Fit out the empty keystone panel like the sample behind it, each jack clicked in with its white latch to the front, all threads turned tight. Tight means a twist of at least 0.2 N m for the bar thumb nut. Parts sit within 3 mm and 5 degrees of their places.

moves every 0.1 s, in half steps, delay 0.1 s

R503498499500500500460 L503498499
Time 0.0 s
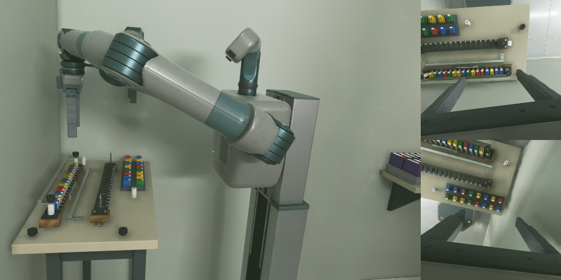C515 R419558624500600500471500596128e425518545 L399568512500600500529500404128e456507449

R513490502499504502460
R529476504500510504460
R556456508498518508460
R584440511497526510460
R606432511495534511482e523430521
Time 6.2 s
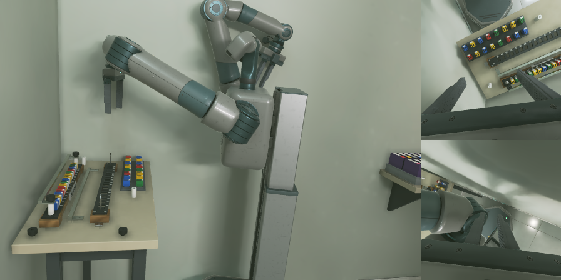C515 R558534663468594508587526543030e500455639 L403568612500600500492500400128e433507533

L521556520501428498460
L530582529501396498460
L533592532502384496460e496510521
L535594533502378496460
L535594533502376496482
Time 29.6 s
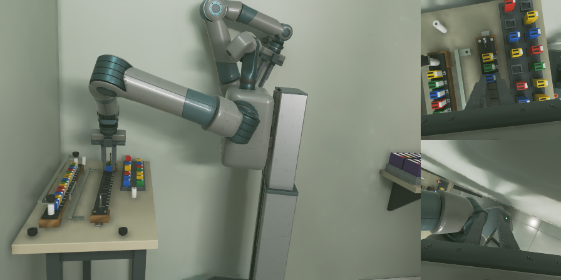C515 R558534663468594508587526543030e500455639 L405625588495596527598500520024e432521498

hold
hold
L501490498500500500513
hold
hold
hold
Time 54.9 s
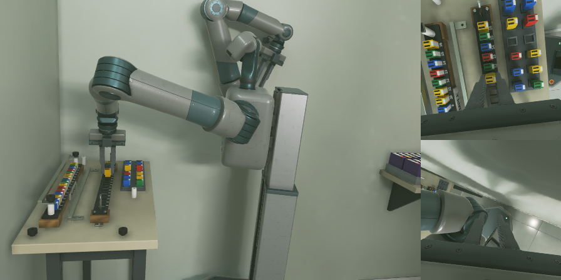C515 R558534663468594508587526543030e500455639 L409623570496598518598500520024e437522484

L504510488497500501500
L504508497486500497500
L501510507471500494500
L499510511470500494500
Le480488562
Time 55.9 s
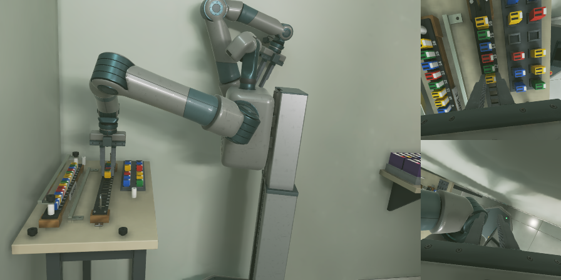C515 R558534663468594508587526543030e500455639 L409625570499600505598500520024e434520495

L503526499
L504530497
hold
L503512499
L504496500
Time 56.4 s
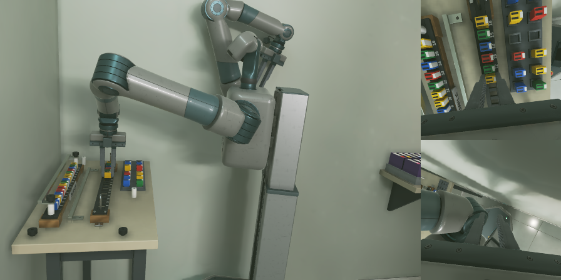C515 R559534663467594508587526543030e500455639 L409626570498600505598501520024e433520495

L504492500
hold
hold
hold
hold
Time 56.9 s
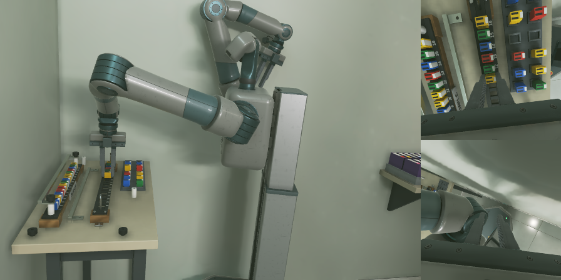C515 R558534663468594508587526543030e500455639 L409626570499600505598500520024e434520495

hold
L504490500500500500513
hold
L503494499
hold
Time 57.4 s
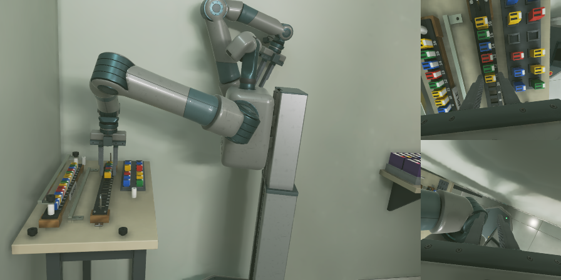C515 R558534663468594508587526543030e500455639 L409625570498600505598501520037e434520494

L503486504
L504456511498500499500e506474510
L513442536e504462531
L525450571496500498500e493464566
L537472604e481478600
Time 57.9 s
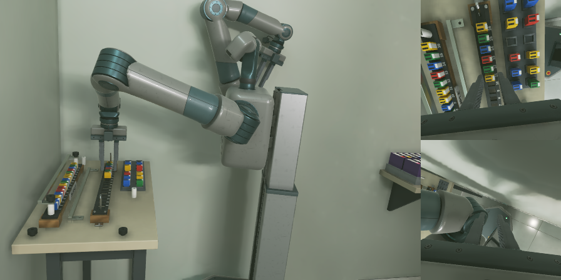C515 R558534663468594508587526543030e500455639 L410619573499600505598500520037e435517496

L543490623494500499500e476486622
L544498630e478492632
L546502631496500500500e483496635
L539512612496500498500
L530532582498500499500
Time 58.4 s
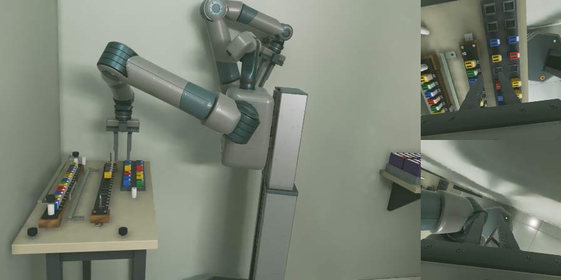C515 R558534663468594508587526543030e500455639 L418617597500600501598500520037e431513518

L518540548
L510532521
hold
hold
hold
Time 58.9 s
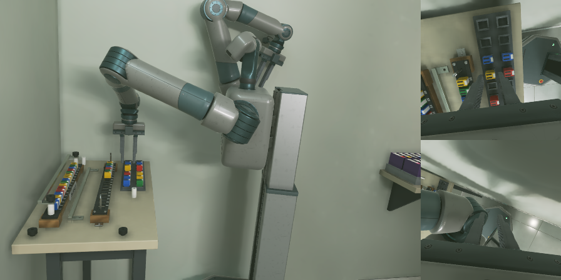C515 R558534663468594508587526543030e500455639 L421623605500600500598500520037e429516531

hold
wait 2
L500498500
L498500499
hold
hold
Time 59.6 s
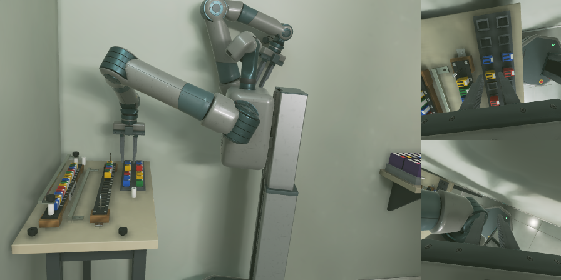C515 R558534663468594508587526543030e500455639 L421623605500600500598500520037e429516531

hold
hold
L503516499
L503534499
L503540499
L500532500
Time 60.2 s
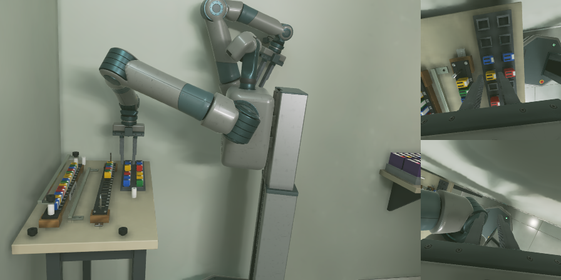C515 R558534663468594508587526543030e500455639 L420625605500600500598500520037e428518531

hold
hold
L503500499
L503498499500500500463
hold
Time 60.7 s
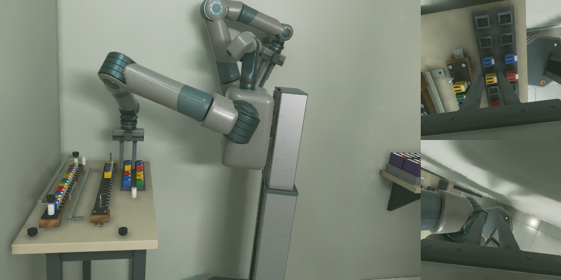C515 R558534663468594508587526543030e500455639 L420629606500600500598500520037e428520532

hold
hold
hold
L503488499
L503474499
L503442499502500501500
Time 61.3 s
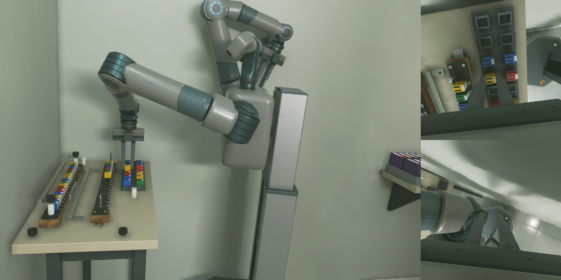C515 R558534663468594508587526543030e500455639 L420629606500600500598500520024e428520532

L501416494504500502500
L494416468506500501500e520452443
L487436433508500502500
L477464396508500502500
L472484374511500501500
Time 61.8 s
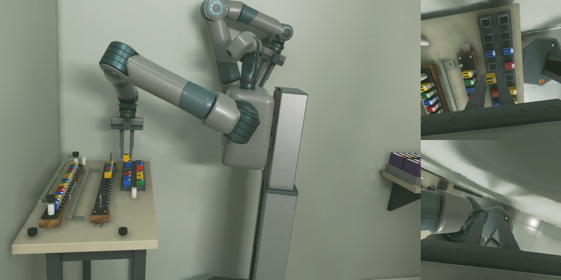C515 R558534664468594508587526543030e500455639 L419615600499600503598500520024e431512524

L469494363511500501500
L470498361511500501500e535518347
L470502366510500503500e540524354
L473510376510500503500e543524371
L481534410e526536410
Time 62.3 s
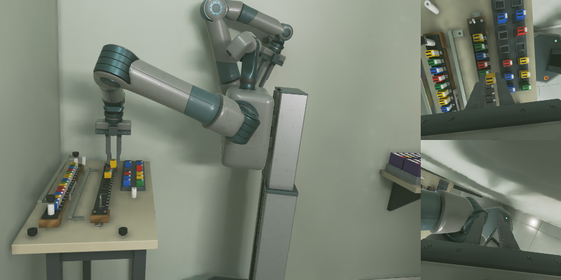C515 R558534663468594508587526543030e500455639 L412615573498599512598500520024e436514494

L490554445
L497556479
L499542493
L504524493
L505512489497500501500
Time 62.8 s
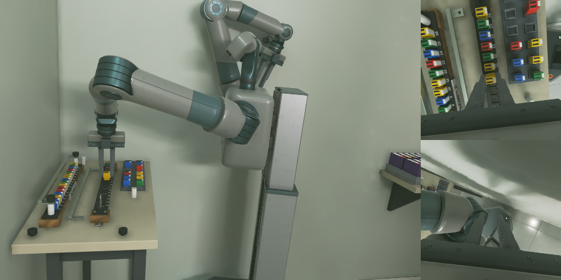C515 R558534663468594508587526543030e500455639 L410624563498599514598500520024e439521482

L504510497486500497500
L501512507471500494500
L501512512470500494500
hold
hold
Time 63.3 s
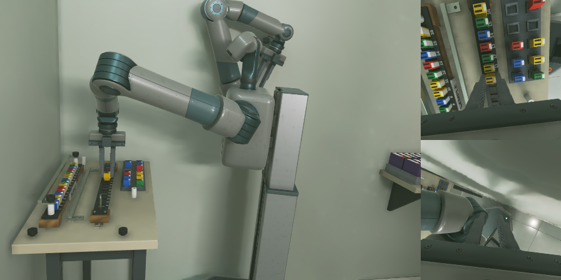C515 R558534663468594508587526543030e500455639 L410625564500600502598500520024e436519490

L501498503
hold
hold
L502512501
L501526498
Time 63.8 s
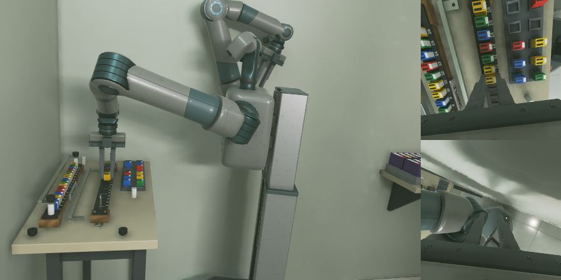C515 R558534663468594508587526543030e500455639 L410625564500600500598500520024e435519493

L501532498500500500500
L501528498
L501512498e497502505
L501496498
L501492498
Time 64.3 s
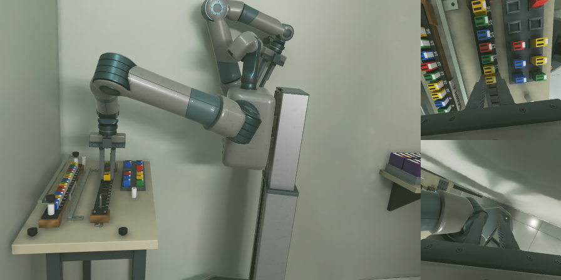C515 R559534663467594508587526543030e500455639 L410626564500600500598500520024e434520493

hold
hold
hold
hold
hold
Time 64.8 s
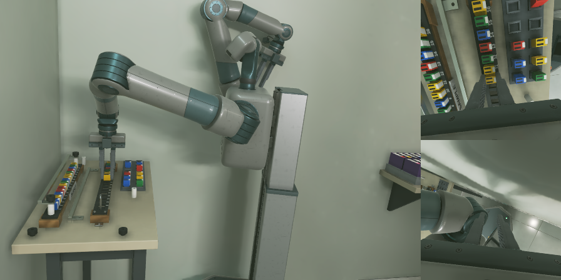C515 R558534663468594508587526543030e500455639 L410626564500600500598500520024e435519493

L501492498500500500513
hold
hold
hold
L504482506
L503454515
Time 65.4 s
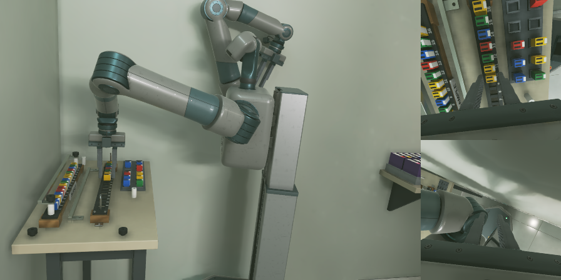C515 R558534663468594508587526543030e500455639 L410625564500600501598500520037e435519492

L508440542
L515450581e490470569
L522474615e476480604
L524490638
L525496645
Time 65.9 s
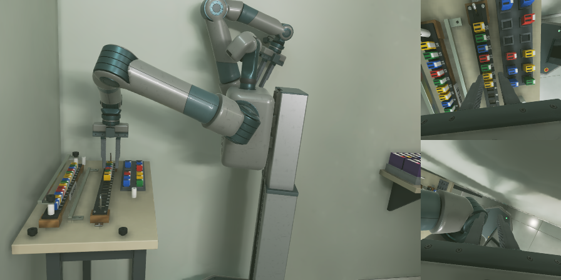C515 R558534663468594508587526543030e500455639 L411617574500600500598500520037e434514500

L526498648
L527500646
L527500646e489510636
L523514626
L517534594
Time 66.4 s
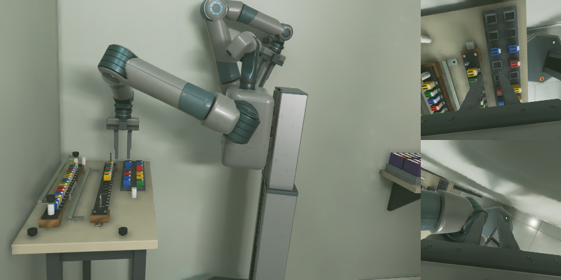C515 R558534663468594508587526543030e500455639 L416617603500600500598500520037e430515527

L512542556
L505532525
hold
hold
hold
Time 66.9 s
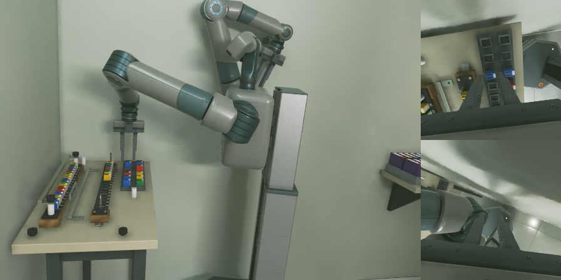C515 R558534664468594508587526543030e500455639 L418623616500600500598500520037e429519540

hold
L501518498
L501534498
L501540498
L501530498
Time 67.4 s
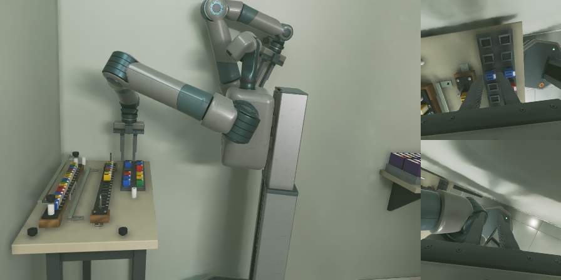C515 R558534663468594508587526543030e500455639 L418625616500600500598500520037e428520540

L501516498
L503506499
hold
L503500499499500502463
hold
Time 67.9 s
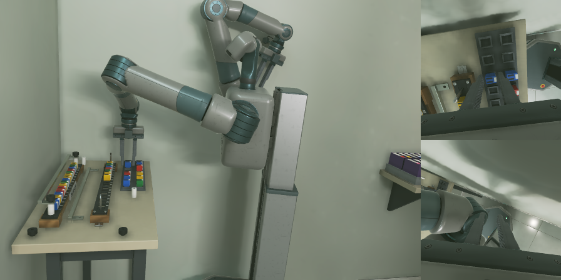C515 R558534663468594508587526543030e500455639 L418629616500600500598500520037e427523541

hold
hold
L501496498
L501488498
L501474498
L503444499
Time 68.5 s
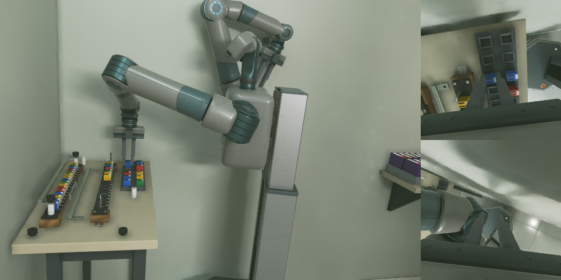C515 R558534663468594508587526543030e500455639 L418629616499600500598501520024e428522541

L503422495503500499500
L500418473504500500500e514452455
L497434445506500501500
L492460410506500501500
L488480386506500501500
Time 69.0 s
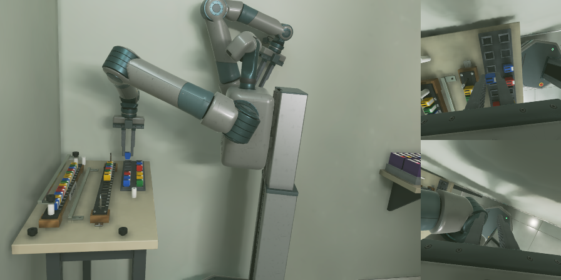C515 R558534664468594508587526543030e500455639 L418617613499600502598501520024e430515535

L486492374506500501500
L487496368508500502500e520500360
L488498368508500502500e527502359
L488498368508500502500e533508360
L490498369506500501500e538512364
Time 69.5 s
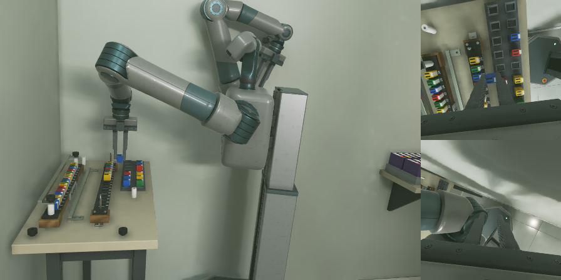C515 R558534663468594508587526543030e500455639 L415614589498600507598501520024e433513508

L487500370506500501500e543518367
L489506376506500501500
L490514387506500501500
L493534420
L499552454
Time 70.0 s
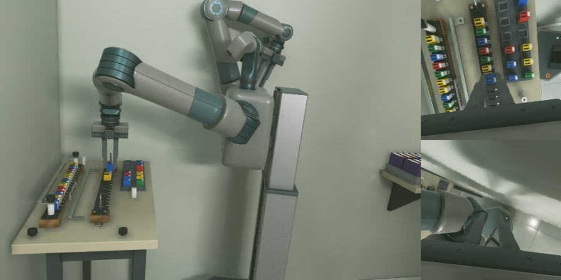C515 R558534663468594508587526543030e500455639 L412615563497599513598501520024e441516481

L500554482
L500540496
L503524495
L505512489498498499500
L504508497484500496500e481486542
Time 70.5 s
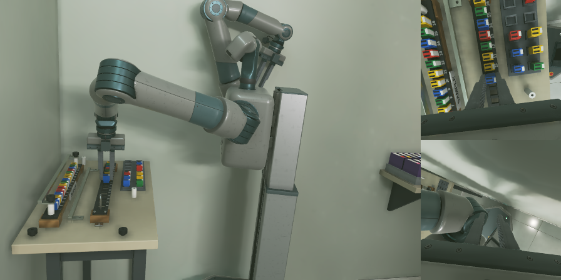C515 R558534663468594508587526543030e500455639 L411624557497599514598500520024e442522476

L501510507470500494500
L501510512470500494500
L502510510479500496500
hold
hold
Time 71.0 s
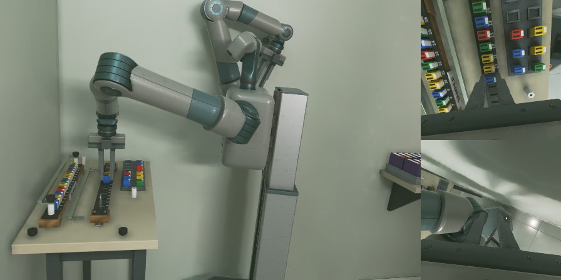C515 R558534663468594508587526543030e500455639 L411625558500600500598500520024e437519487

hold
hold
hold
L502512501
L503526499
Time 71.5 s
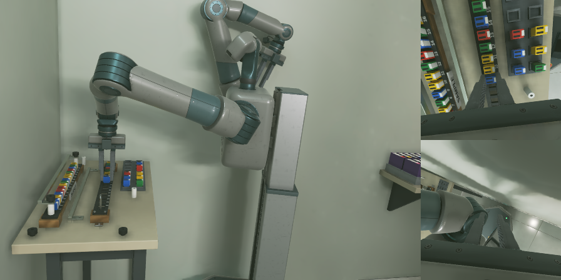C515 R558534663468594508587526543030e500455639 L411625558500600499598500520024e437519488

L503532499
L503526499
L503512499
L503496499
L503492499
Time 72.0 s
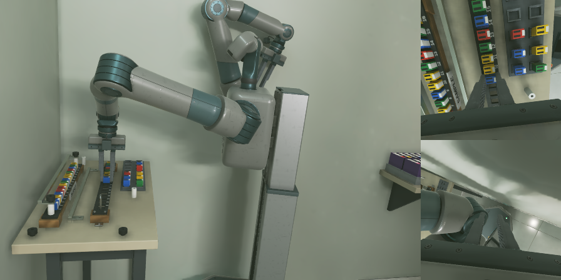C515 R559534663467594508587526543030e500455639 L411626558499600500598501520024e437520487

hold
L503490499
hold
hold
hold
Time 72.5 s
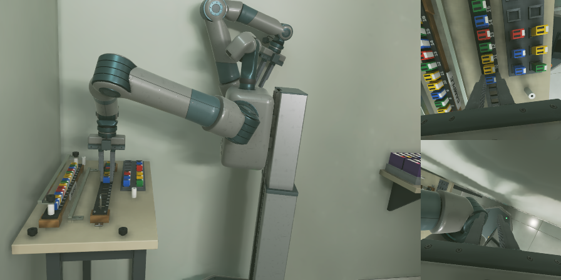C515 R558534663468594508587526543030e500455639 L411626558500600500598500520024e437520487

L503490499500500500513
hold
hold
L502500501
L504486502
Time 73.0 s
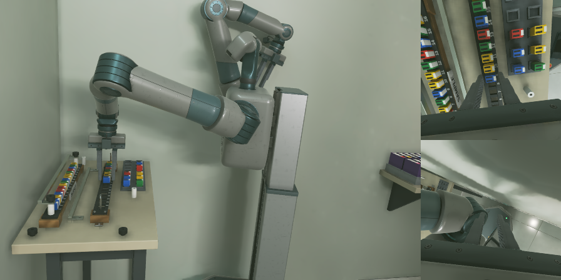C515 R559534663468594508587526543030e500455639 L411625558500600500598500520037e437519486

L507460504e510474503
L528444507
L560450515
L591470524
L611486529
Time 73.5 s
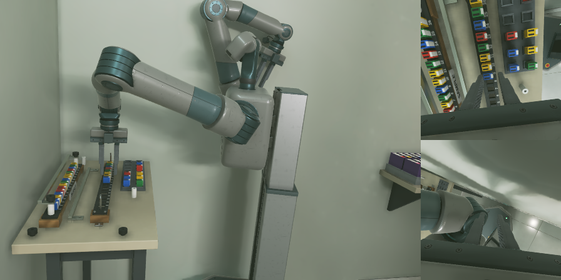C515 R558534663468594508587526543030e500455639 L414618559500600500598500520037e440515486

L616496532e502472523
L617504530e498474535
L601516527
L572534517
L542538510
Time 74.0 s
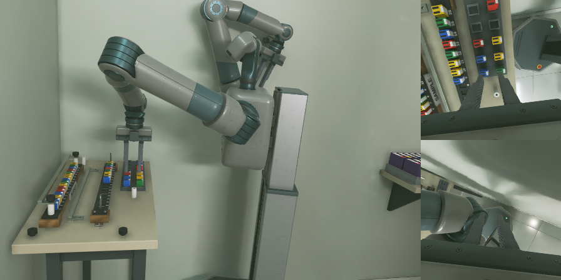C515 R558534663468594508587526543030e500455639 L436618564499600500598501520037e440509491

L519530503
L508514502
hold
hold
hold
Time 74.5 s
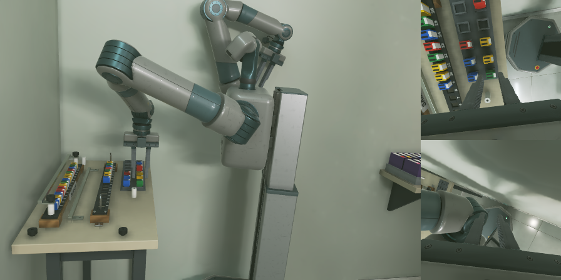C515 R558534663468594508587526543030e500455639 L441623565500600500598500520037e438511493

hold
hold
L499518502
L499534502
L502540501
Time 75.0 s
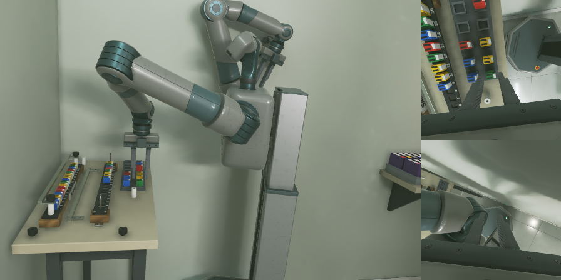C515 R558534663468594508587526543030e500455639 L441624566500600500598500520037e438512493

L502530501
L503518499
hold
hold
L502498501500500500463
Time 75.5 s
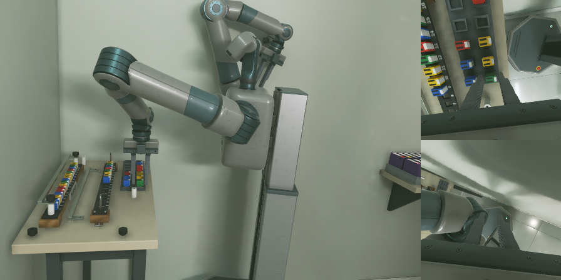C515 R558534663468594508587526543030e500455639 L441630566500600500598500520037e435516495

L502498501
hold
hold
L502496501
L502488501e504486505
L502472501e510478498
